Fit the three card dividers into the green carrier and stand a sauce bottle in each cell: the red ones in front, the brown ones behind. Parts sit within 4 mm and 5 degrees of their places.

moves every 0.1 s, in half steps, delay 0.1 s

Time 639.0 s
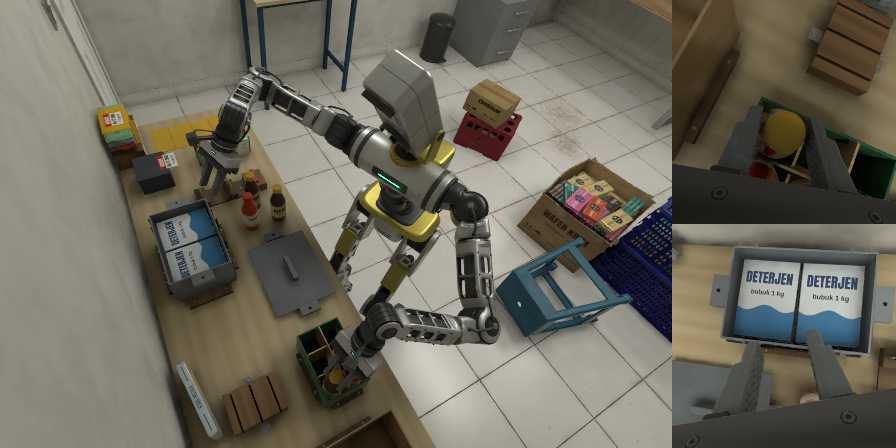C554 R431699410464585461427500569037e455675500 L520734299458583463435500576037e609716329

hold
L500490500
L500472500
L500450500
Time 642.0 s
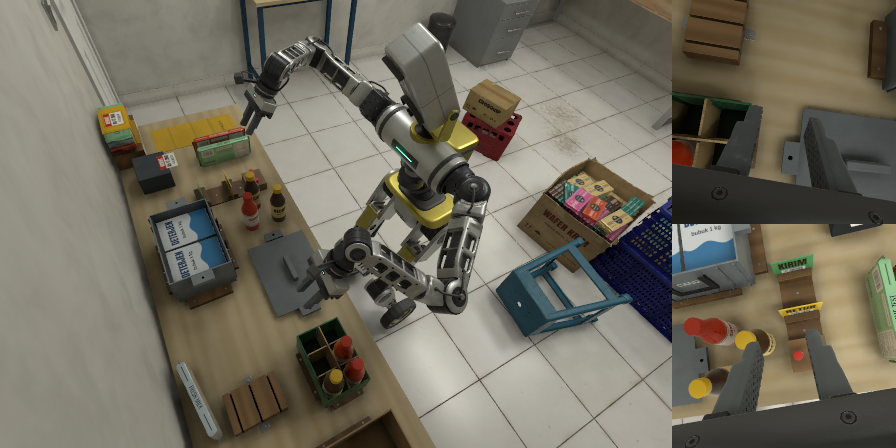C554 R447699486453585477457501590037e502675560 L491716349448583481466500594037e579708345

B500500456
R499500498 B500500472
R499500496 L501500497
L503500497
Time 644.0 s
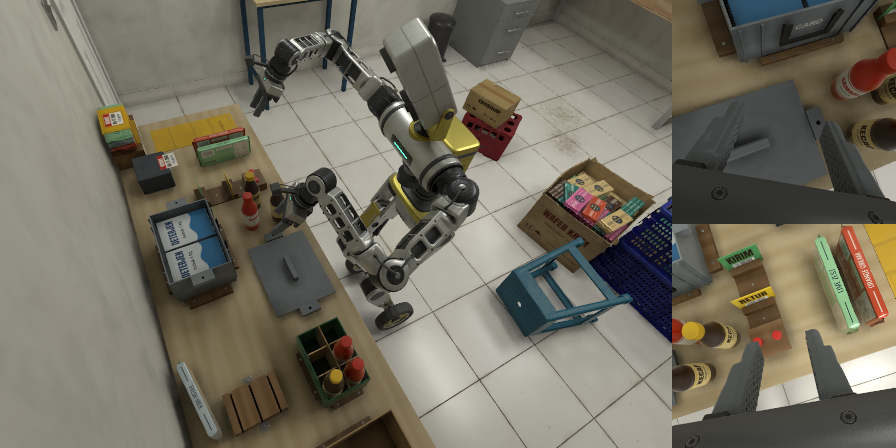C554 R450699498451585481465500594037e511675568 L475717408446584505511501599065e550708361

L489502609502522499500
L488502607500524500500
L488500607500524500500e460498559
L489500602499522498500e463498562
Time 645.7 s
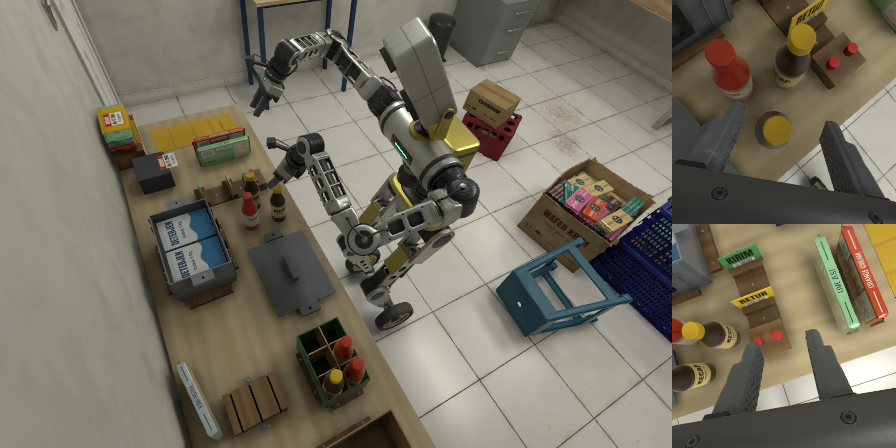C554 R450699498451585481465500594037e511675568 L471725445451585520537500593065e537709383

L497558499
L498550501
L500534500
L500520500
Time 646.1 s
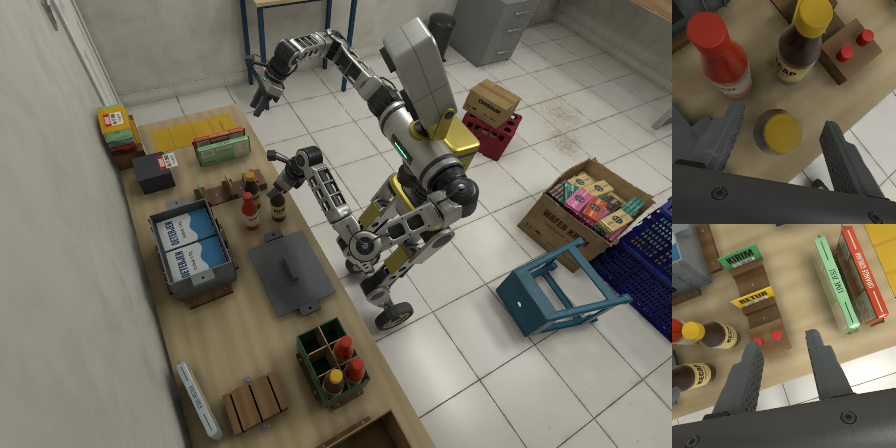C554 R450699498451585481465500594037e511675568 L471734445451585520537500593065e539715382

L500510500
hold
hold
L500500500500500500460
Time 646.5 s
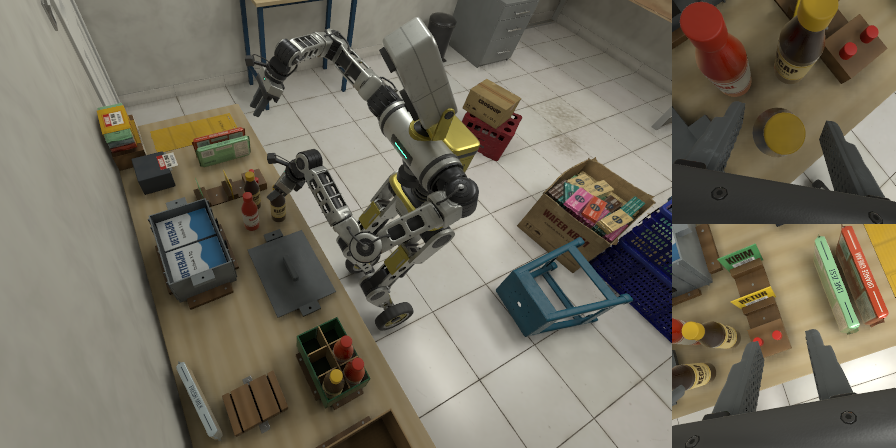C554 R450699498451585481465500594037e511675568 L471735445451585520537500593065e539715382

L500500500500500500460
L500498500500500500460
L500498500500500500490
L500496500500500500490
L500480500500500500490
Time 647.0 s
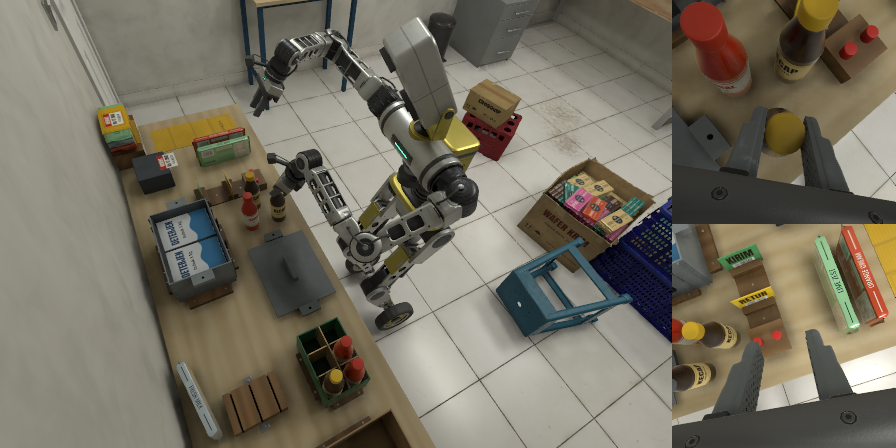C554 R450699498451585481465500594037e511675568 L471735445451585520537500593029e539715382

L500458500
L500428500
L500402500
L501388502
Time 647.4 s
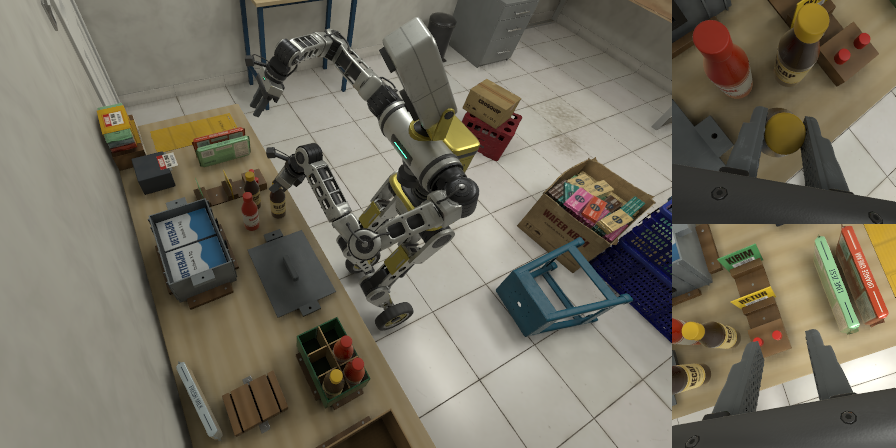C554 R450699498451585481465500594037e511675568 L471724445451585520537500593029e536707383

L503388497e482442515
L508398476501494502500e492450501
L515414448501488502500e502450478
L523444417500482500500e524456438
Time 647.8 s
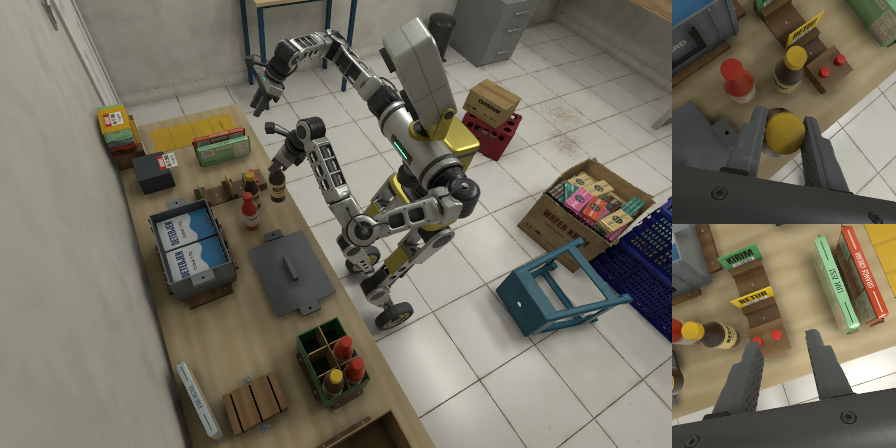C554 R450699498451585481465500594037e511675568 L472700439450585518534500594029e534695382

L530476397500476500500e542460412
L536496389500474500500e552484410
L536500389500474500500e555490418
L534500390500474500500e560490425
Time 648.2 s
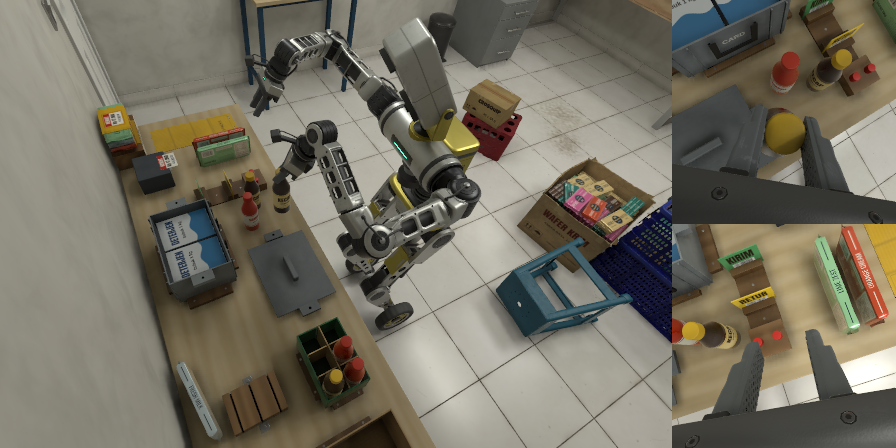C554 R450699498451585481465500594037e511675568 L478697420448585510519500598029e545690364

L534498390500474500500e561494433
L536498389500474500500
L536500389500474500500
L536500389500474500500
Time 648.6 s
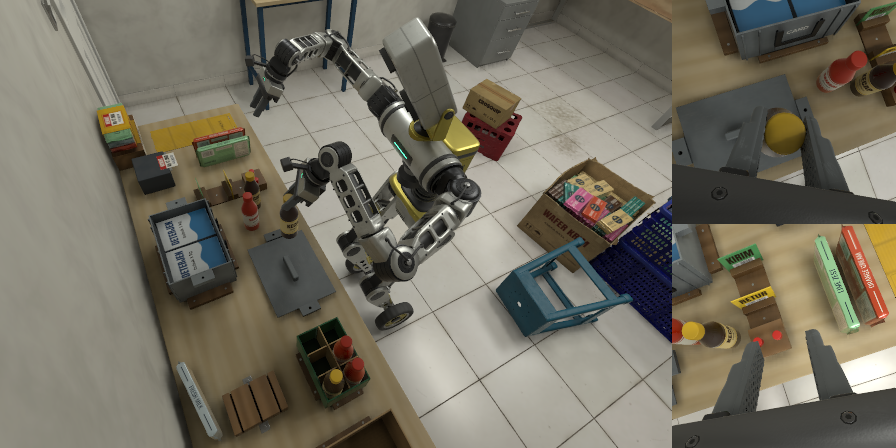C554 R450699498451585481465500594037e511675568 L486697396447585500499500600029e558691351

L536498389499474498500
L536498389499474498500
L534498390500474500500
L536500389500474500500
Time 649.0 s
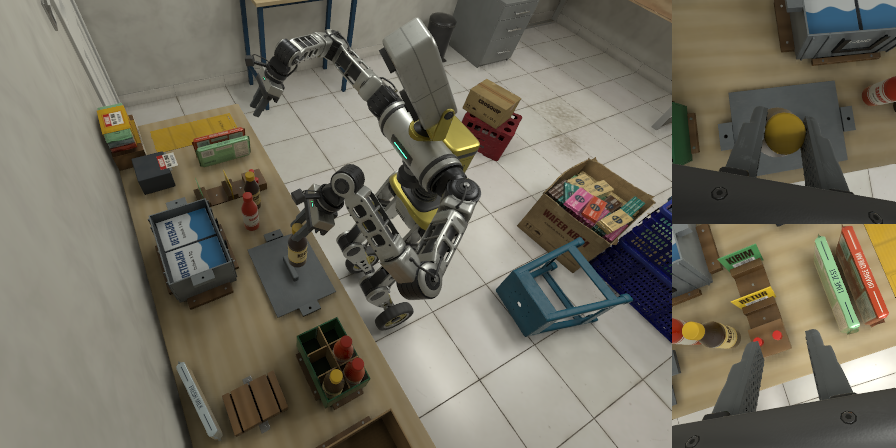C554 R450699498451585481465500594037e511675568 L493697372448585490480500598029e572692343

L536498389498474501500
L537498391498474501500
L537498391500474500500
L537498391500474500500
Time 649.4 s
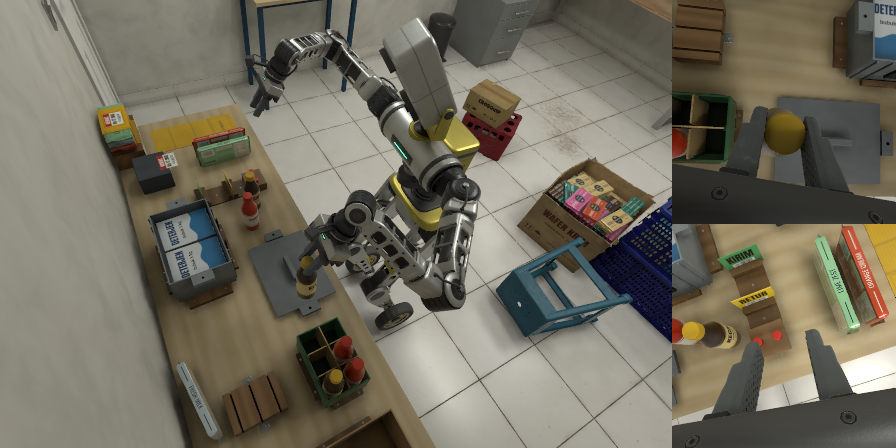C554 R450699498451585481465500594037e511675568 L501697348451585480462500592029e584692338

L537498391500474500500
L537498391500474500500
L537502393500476500500
L532520407498478501500
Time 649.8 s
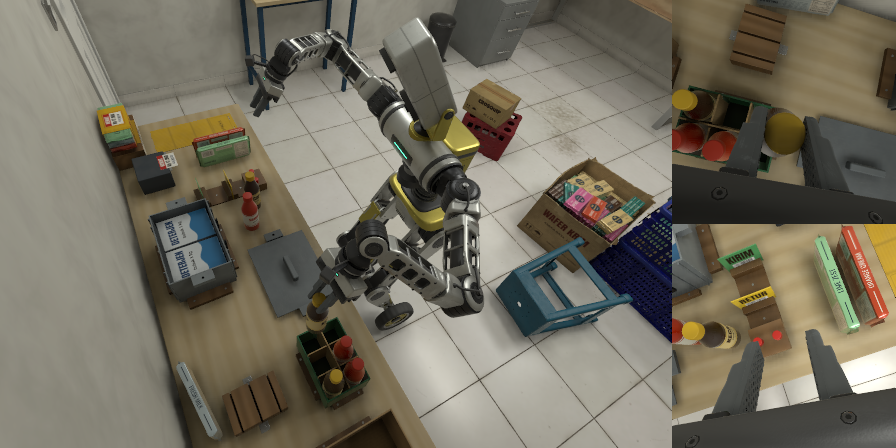C554 R450699498451585481465500594037e511675568 L508697325456585471445500584029e593692336

L525538429498482501500
L513546461
L506540487
L501522502
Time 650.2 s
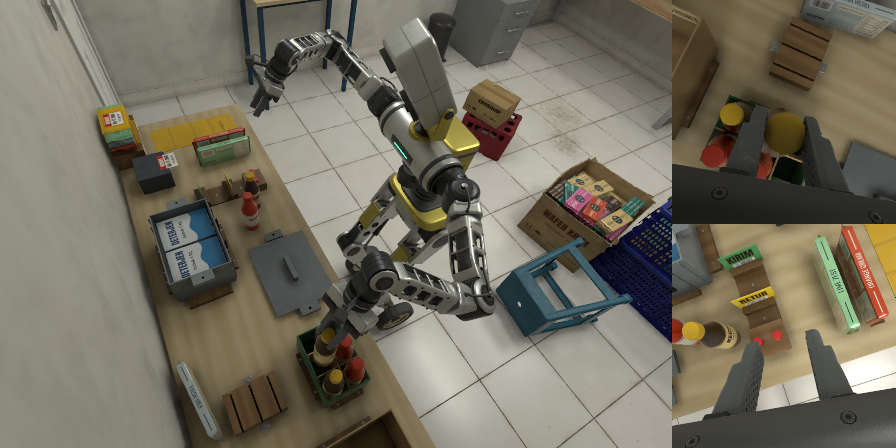C554 R450699498451585481465500594037e511675568 L513706312459585466437500578029e599695336

hold
hold
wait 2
L501506502
L499514503
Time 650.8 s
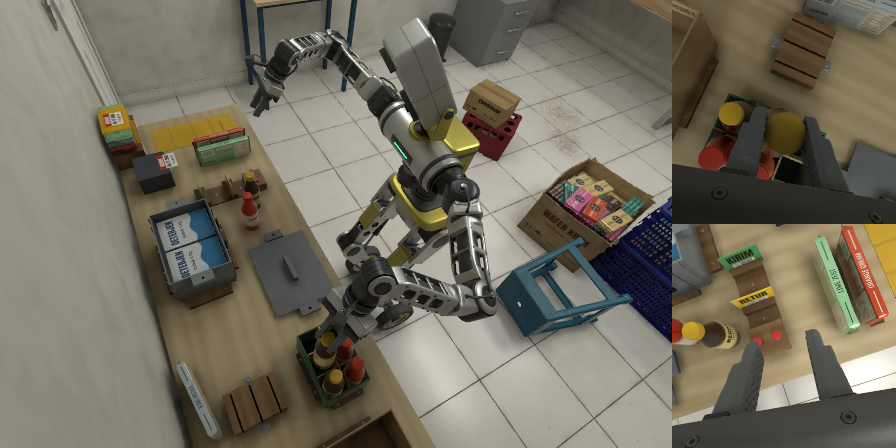C554 R450699498451585481465500594037e511675568 L513707312459585466437500578029e599695336

L500526500
L500532500
L500542500
L503550501
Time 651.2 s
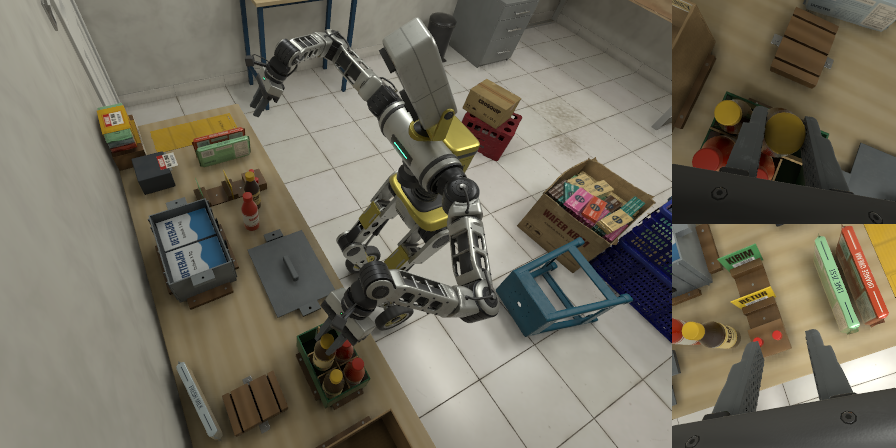C554 R450699498451585481465500594037e511675568 L513713312459585466437500578029e601697336

L503562501
L500568500
L500564500
L501550502
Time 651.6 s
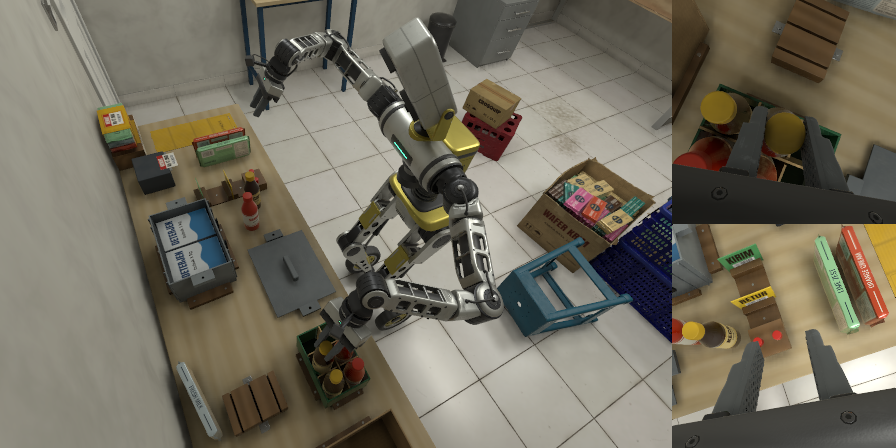C554 R450699498451585481465500594037e511675568 L513727312459585466437500578029e605700336

L503532501
L502518499
L500506500
hold
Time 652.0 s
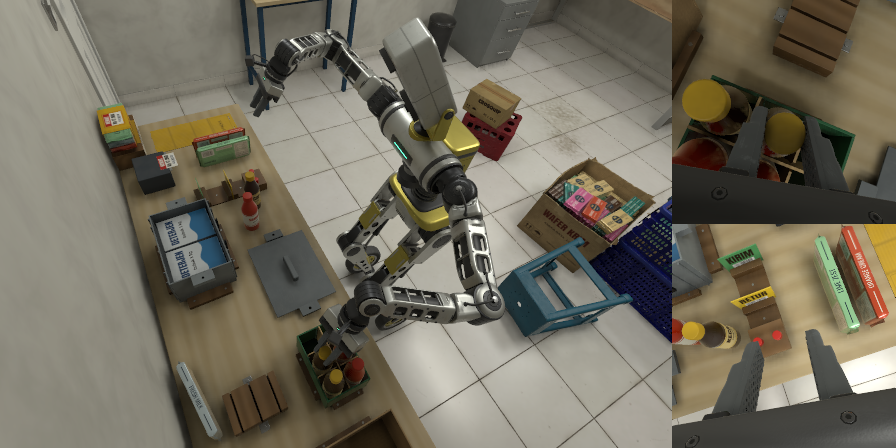C554 R450699498451585481465500594037e511675568 L513734312459585466437500578029e606701337

L501500502
hold
L500502500502500499510
L500502500502500499509
hold
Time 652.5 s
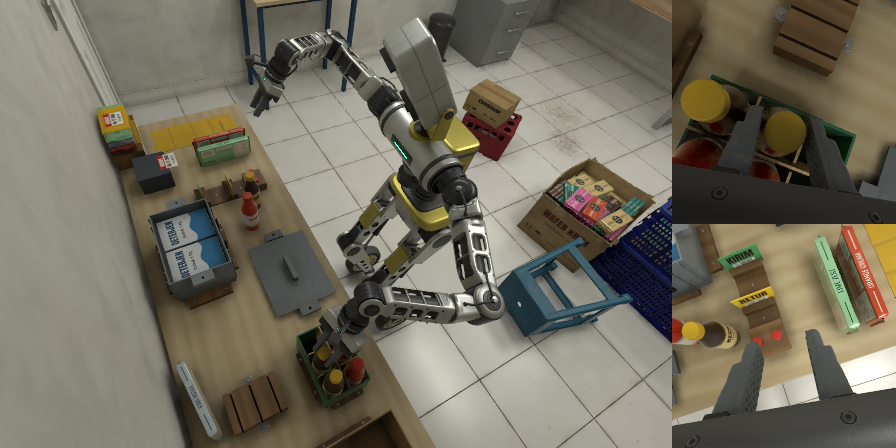C554 R450699498451585481465500594037e511675568 L513734312459585467437500578038e606702337

hold
L500496500
L500482500
L498462501
L498434505
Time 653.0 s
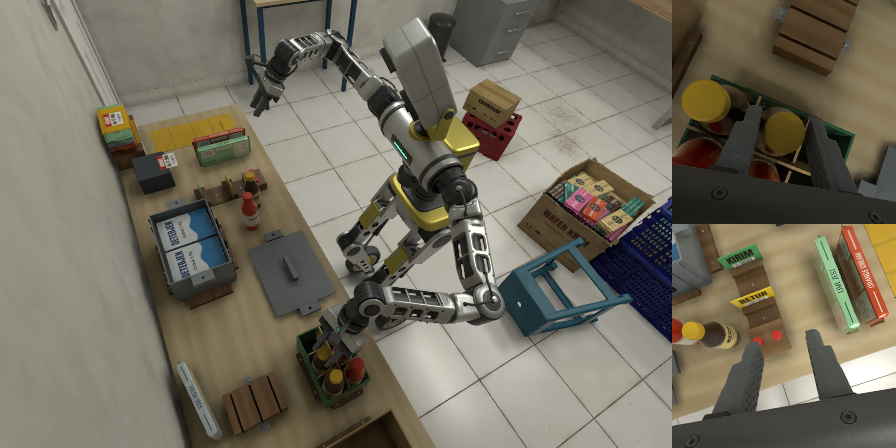C554 R450699498451585481465500594037e511675568 L513731312459585467437500578038e605701336

L491420516500500500527
L475438548500508500500
L457470580500518500500
L448490596498522501500
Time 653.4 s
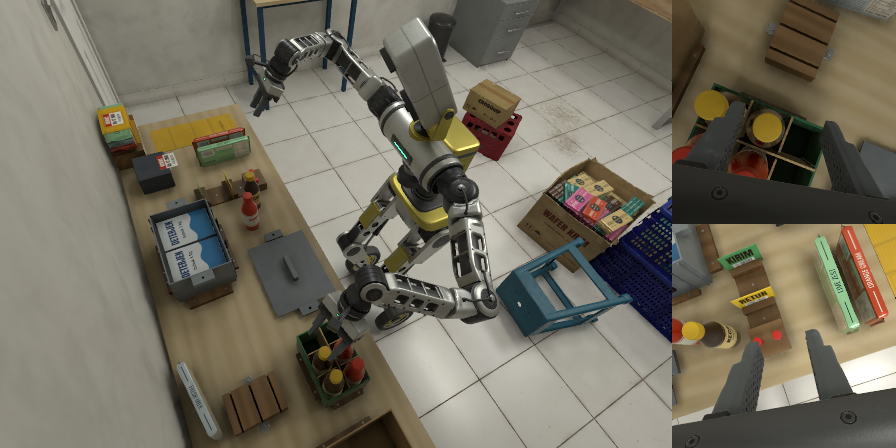C554 R450699498451585481465500594037e511675568 L509718319457585468440500580065e598699336

L445498601498522501500e449502506
L445500601501522502500
L445500599501520502500
L447500598500520500500
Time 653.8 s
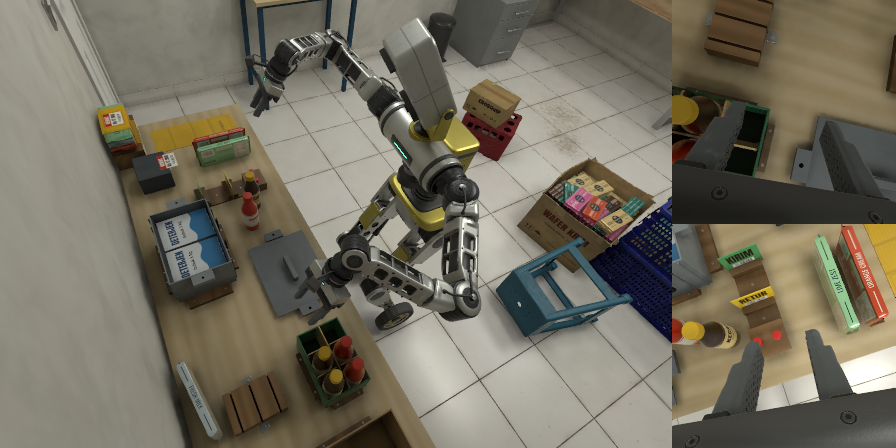C554 R450699498451585481465500594037e511675568 L498717340452584475454500589065e586700338

L447500600500520500500
L447500600501522502500
L447500600501522502500
L447500598500520500500
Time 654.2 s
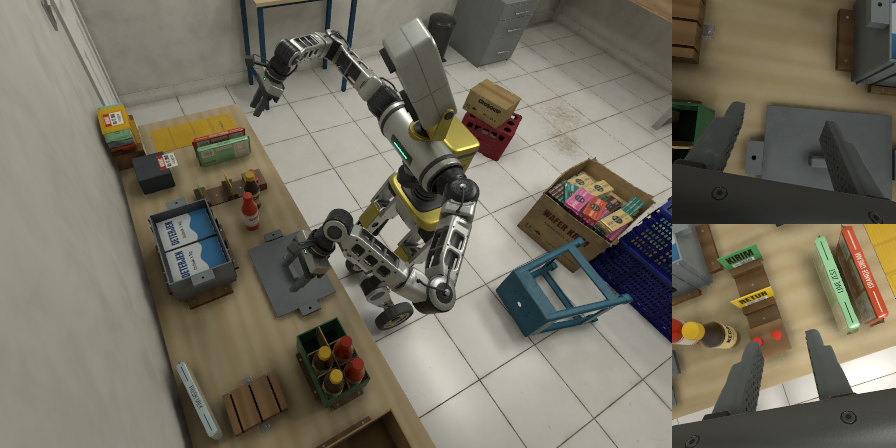C554 R450699498451585481465500594037e511675568 L486717362448584483468500595065e572701344

L445500599500520500500
L445500601501522502500
L447500600501522502500
L449500600501520502500
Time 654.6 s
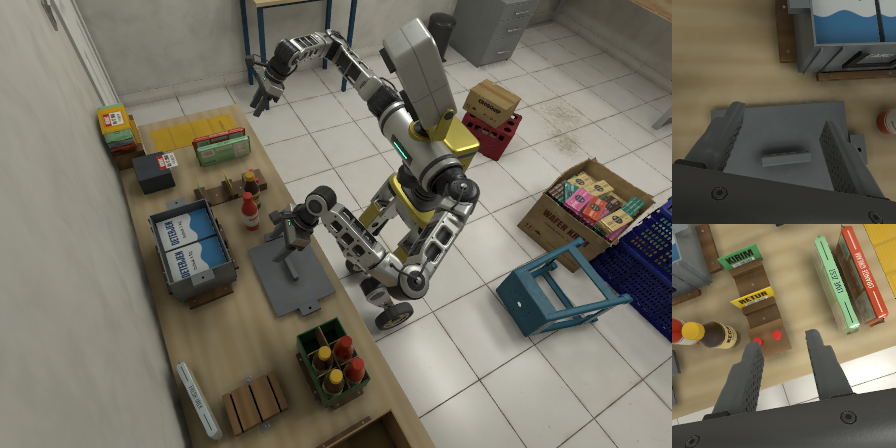C554 R450699498451585481465500594037e511675568 L475717383446584491483500599065e557701353

L447500600501520502500
L447498600499522503500
L449500600498522501500
L449500600501522502500
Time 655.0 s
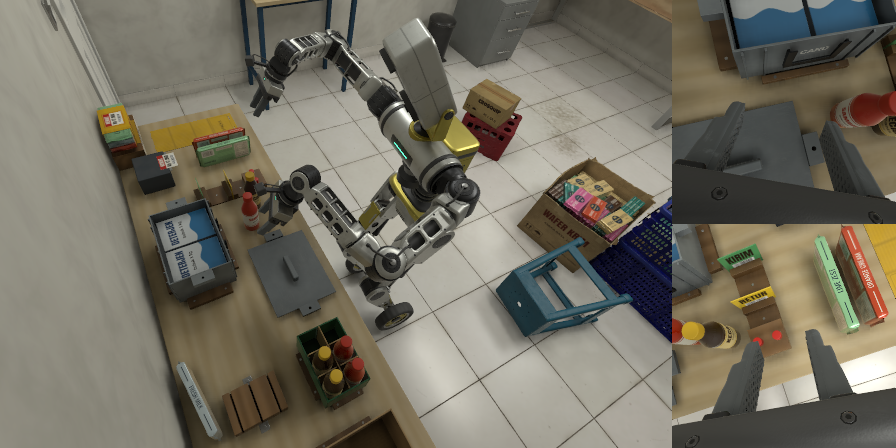C554 R450699498451585481465500594037e511675568 L464717405445583499499500600065e544699366

L449500598501520502500
L449498593501520502500
L455498587501518502500
L467500567501514502500
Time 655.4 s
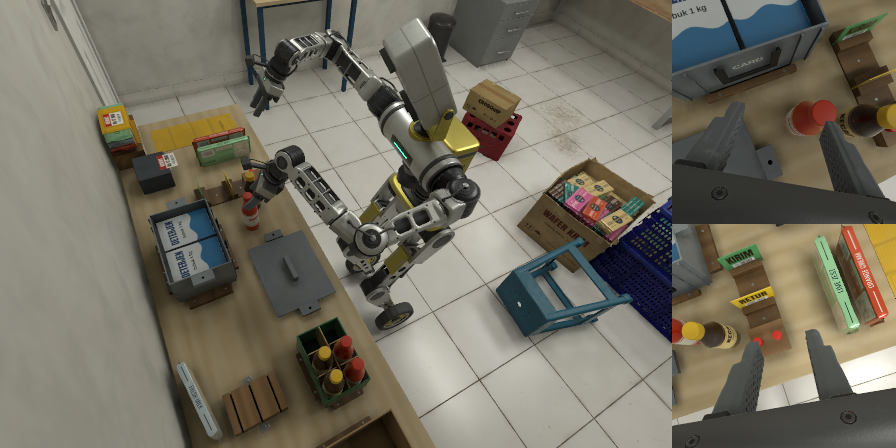C554 R450699498451585481465500594037e511675568 L453717425445583507514500599065e535696381

L478500544500508500500
L488498519500504500500
hold
hold
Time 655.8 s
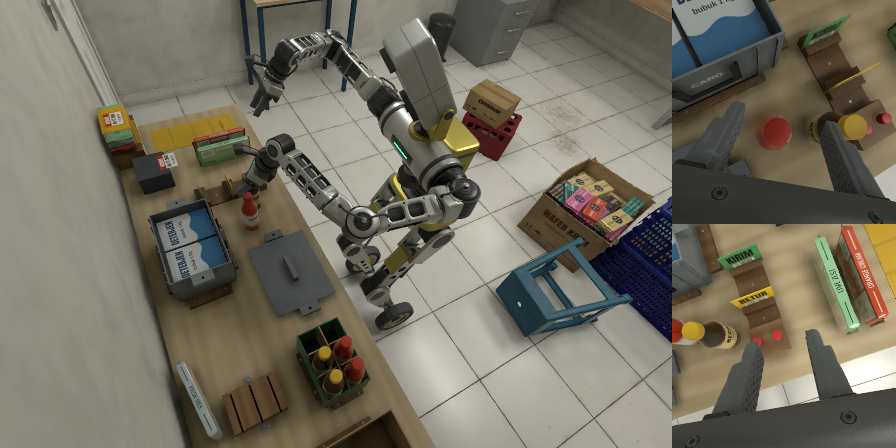C554 R450699498451585481465500594037e511675568 L449717434445583510519500598065e533695386

hold
hold
hold
L500516500
L498532501
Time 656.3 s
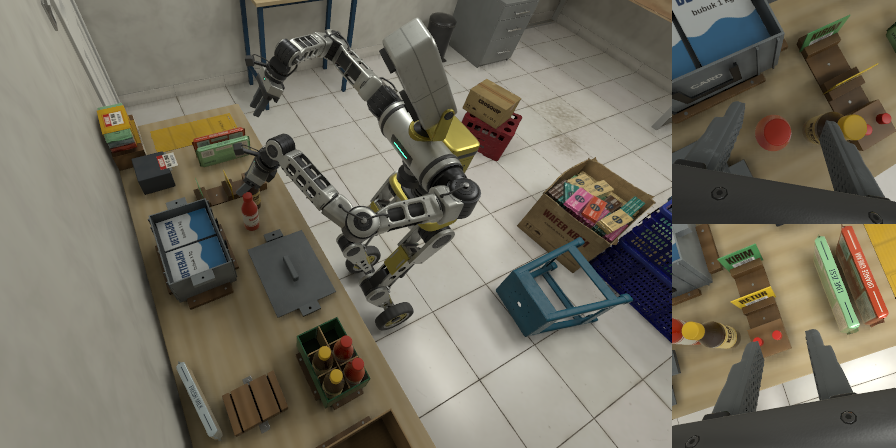C554 R450699498451585481465500594037e511675568 L449718433445583510519500598065e533695386

L498548501
L498558501
L500558500
L500548500
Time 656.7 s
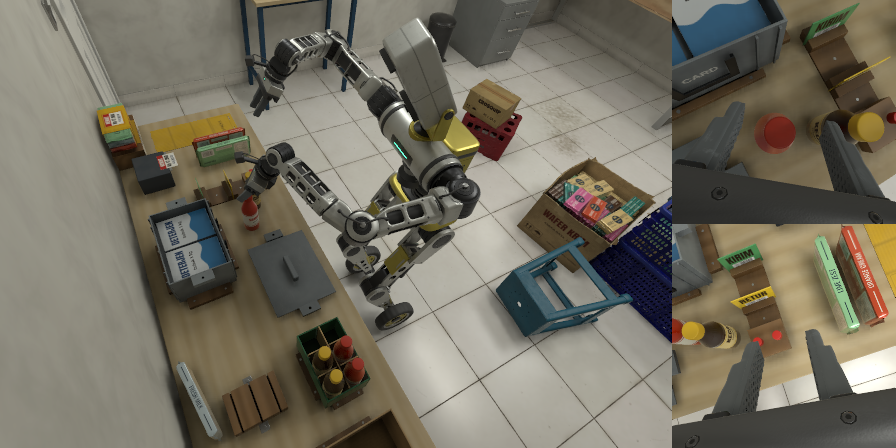C554 R450699498451585481465500594037e511675568 L448728433445583510519500598065e534701385

L500532500
L500520500
L500510500
hold
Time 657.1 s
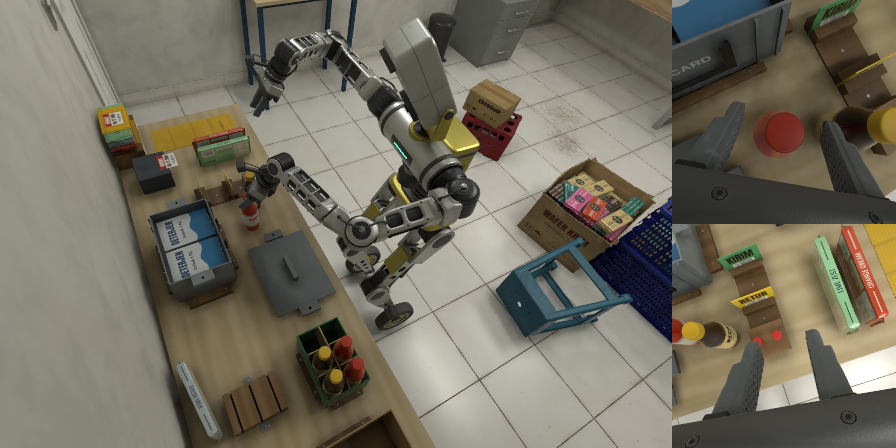C554 R450699498451585481465500594037e511675568 L448734434445583510519500598065e535704385

hold
L500500500500500500460
L500500500500500500460
L500500500500500500460
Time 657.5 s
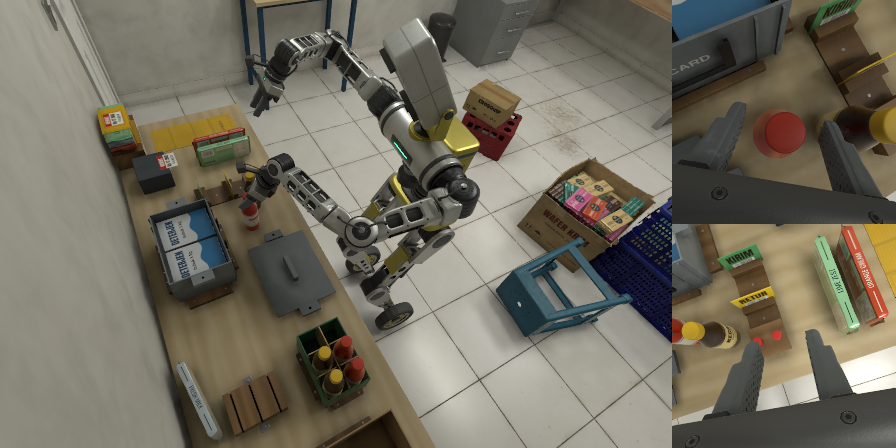C554 R450699498451585481465500594037e511675568 L448735433445583510519500598033e535704385

L500500500500500500490
L500496500500500500490
L500482500500500500490
L500458500
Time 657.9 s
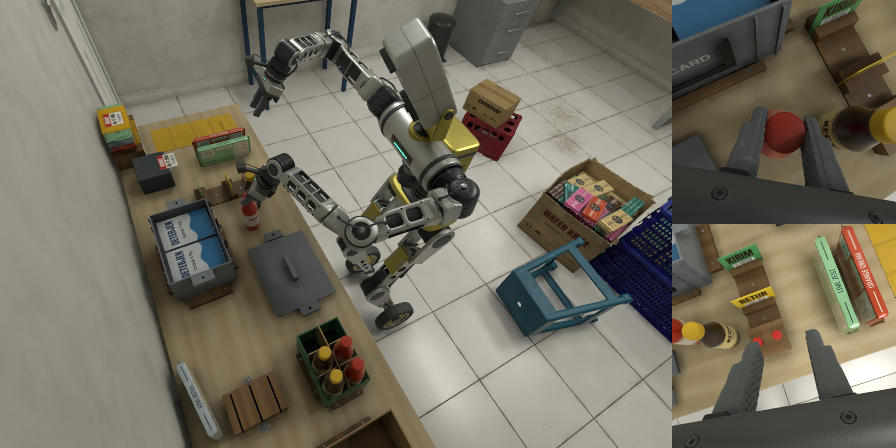C554 R450699498451585481465500594037e511675568 L448734433445583510519500598029e534703385

L501428502
L500404500
L501390502
L502386499
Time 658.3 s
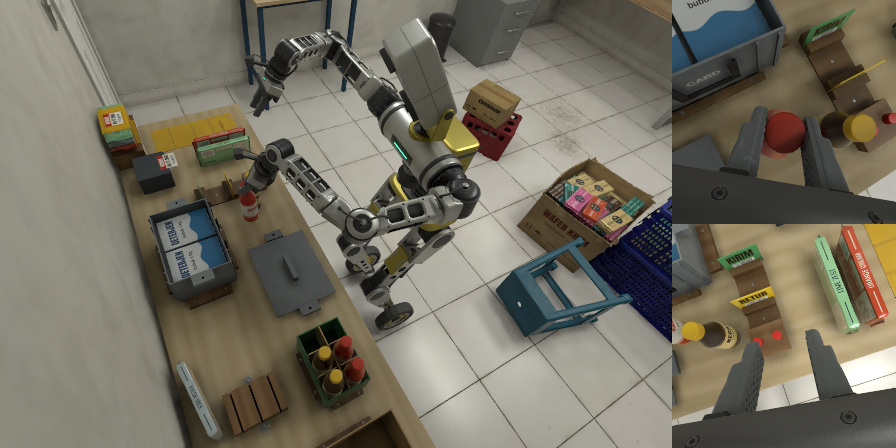C554 R450699498451585481465500594037e511675568 L448715433446583510519500598029e533693387

L506386493
L512392481
L529410457501492502500
L545432432501484502500e520480450
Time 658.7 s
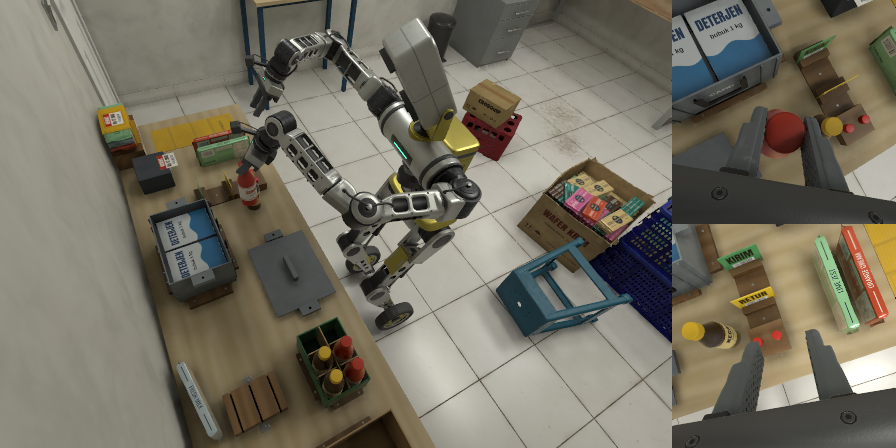C554 R450699498451585481465500594037e511675568 L452693429445583509517500599029e534681386

L556462415500480500500e530504431
L562486409500480500500
L565498404500480500500
L567500403500480500500
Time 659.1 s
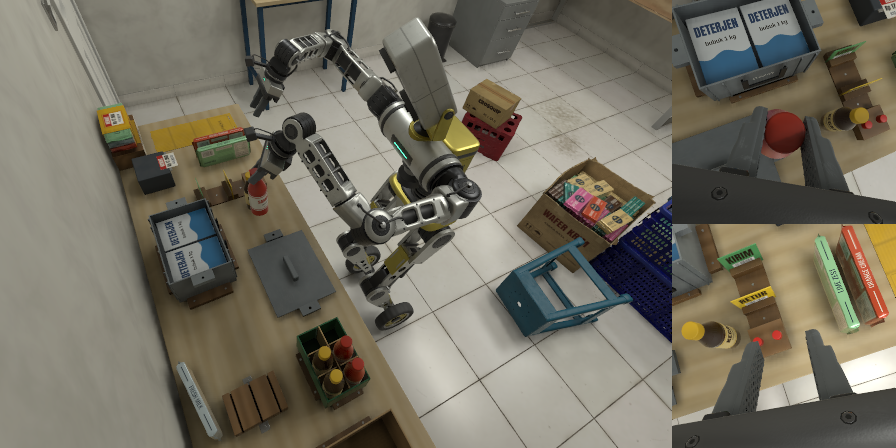C554 R450699498451585481465500594037e511675568 L464688410444583501503500600029e541682370

L567502405500480500500
L565502406500480500500e561508429
L565502404499480498500e572496429
L567502403499480498500e571500438
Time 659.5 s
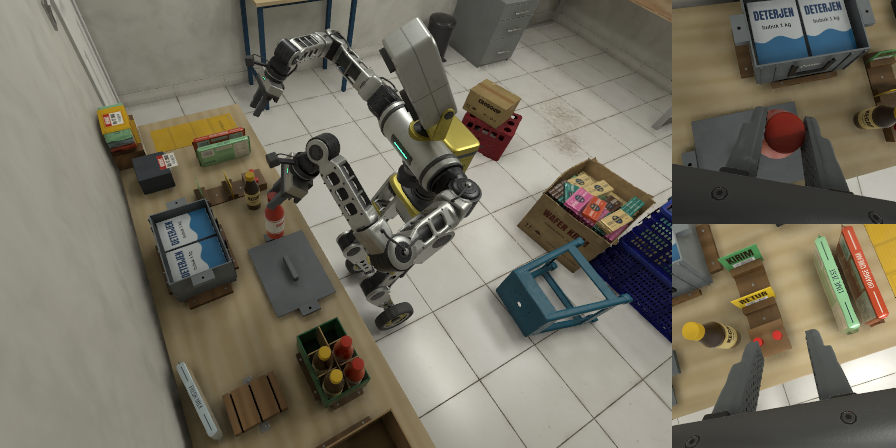C554 R450699498451585481465500594037e511675568 L478688390444583493488500599029e554684355

L567500405500480500500e577500442
L566500408500482500500e584492446
L565498406500480500500
L567500405500480500500
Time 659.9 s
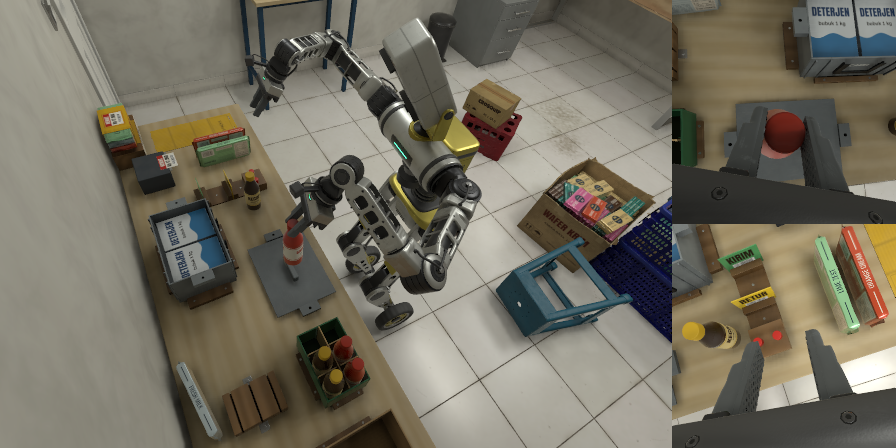C554 R450699498451585481465500594037e511675568 L494688367446583484472500596029e571683343

L566500408500480500500
L566498408500482500500
L566498408500482500500
L565502406500480500500
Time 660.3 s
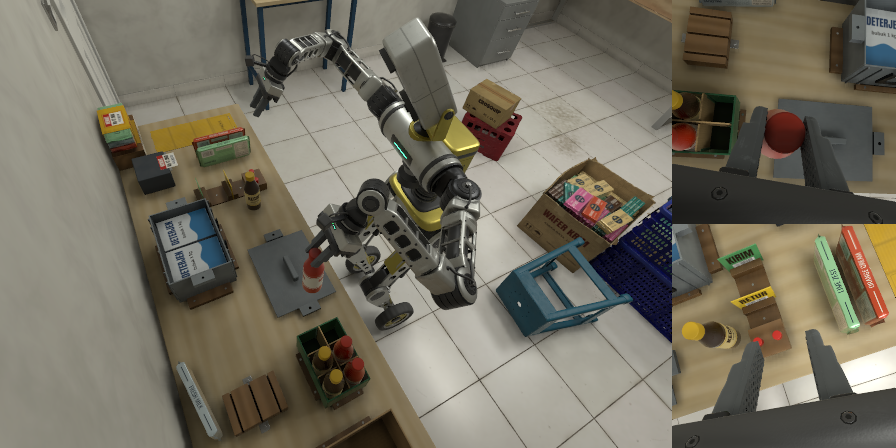C554 R450699498451585481465500594037e511675568 L508689347448583477460500591029e588686337

L563514411499480498500
L558528419500482500500
L540558447500488500500
L520578473
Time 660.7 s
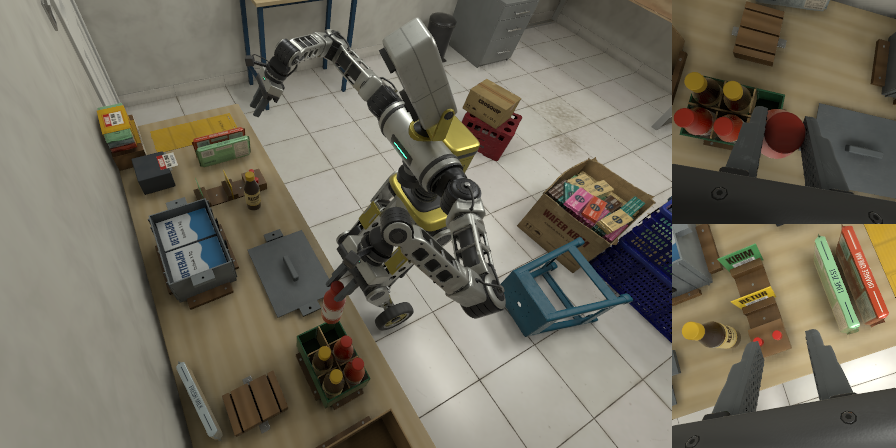C554 R450699498451585481465500594037e511675568 L518695333451583472450500587029e604689336

L506572493
L500548500
L501522502
hold
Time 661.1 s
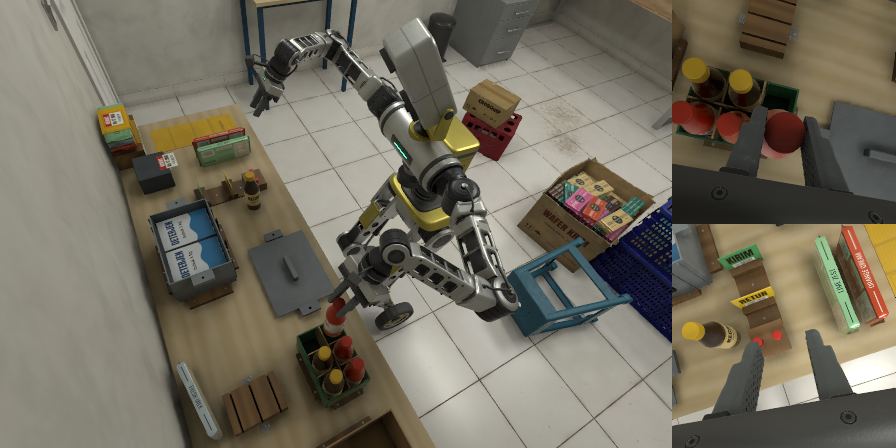C554 R450699498451585481465500594037e511675568 L519707332452583472450500586029e610692336

hold
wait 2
L500506500
L500514500
L501524502
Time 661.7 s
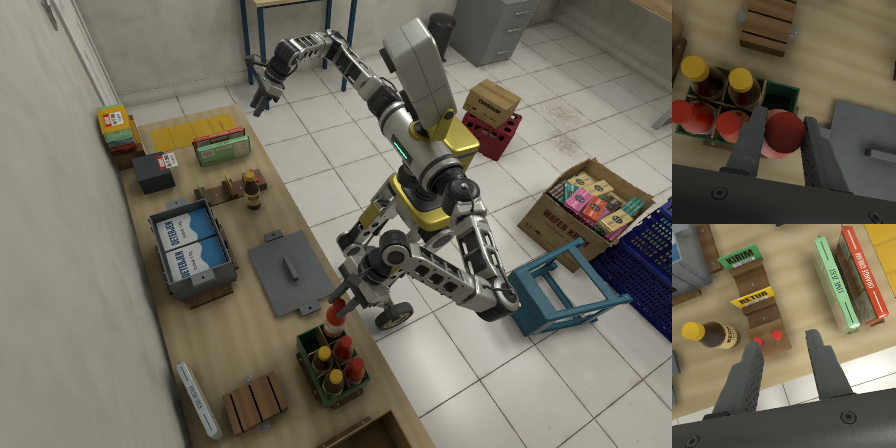C554 R450699498451585481465500594037e511675568 L519708332452583472450500587029e610692336

L501532502
L500544500
L500552500
L500562500
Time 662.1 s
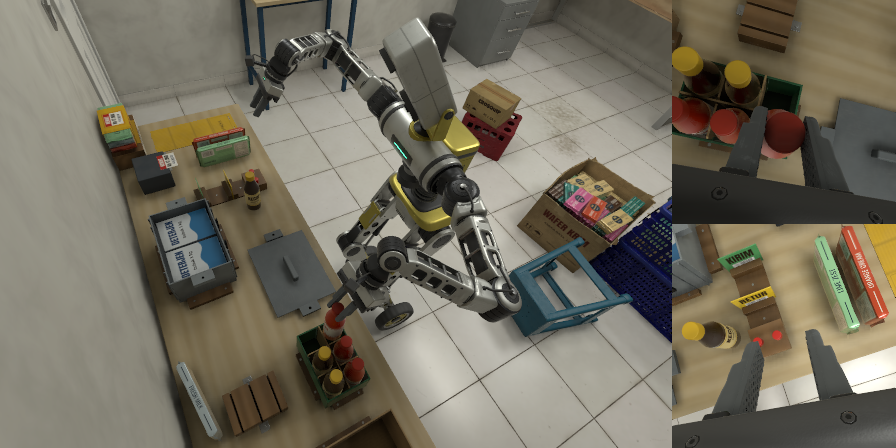C554 R450699498451585481465500594037e511675568 L519716332451583472450500587029e613694336

L501568502
L503562501
L503550501
L500532500
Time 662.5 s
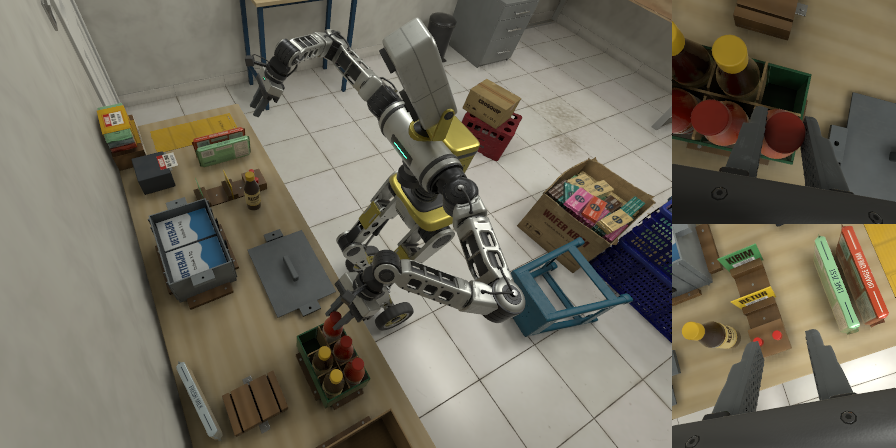C554 R450699498451585481465500594037e511675568 L519730332451583472450500587029e616696337

L500518500
L500508500
hold
hold
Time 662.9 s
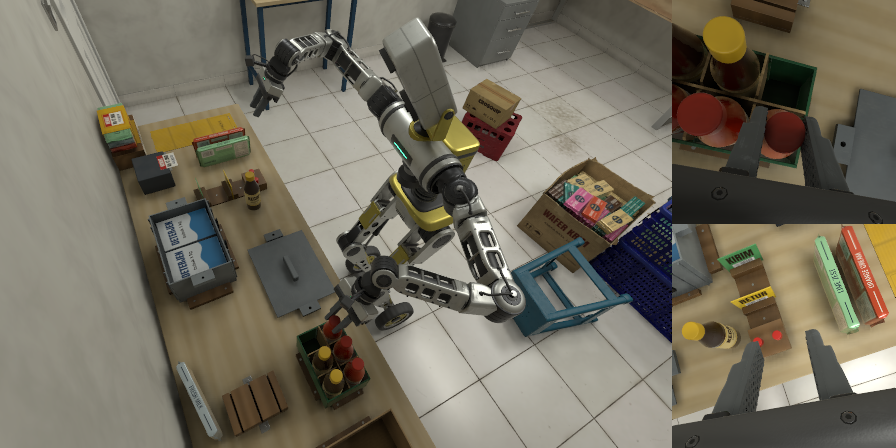C554 R450699498451585481465500594037e511675568 L518733332451583472450500587029e616696337

L502502499500500500510
L502502499500500500509
hold
hold
